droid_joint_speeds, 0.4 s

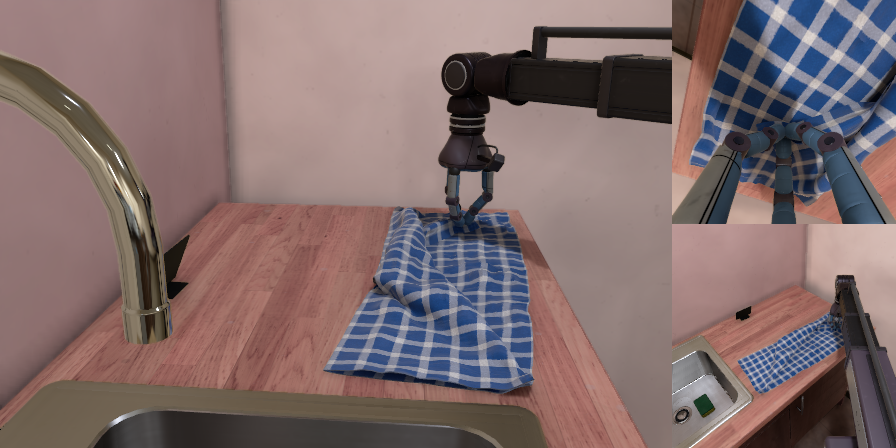R joints 94 135 135 0 -90 -44, 5 -707 35, 0 0 -100, 65 -76 0, 2, tips 0 -7 147, 8 5 147, -9 5 147. Torso joints 712. Camera 896 -37 369, -63 -71 -30, -75 66 -1

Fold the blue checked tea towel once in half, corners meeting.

[0.14, -0.003, -0.003, 0.36, 0.02, -0.18, 1.00, 0.000, 0.000, 0.000, 0.000, 0.000, 0.000, 0.000, 0.000, 0.000, 0.001]
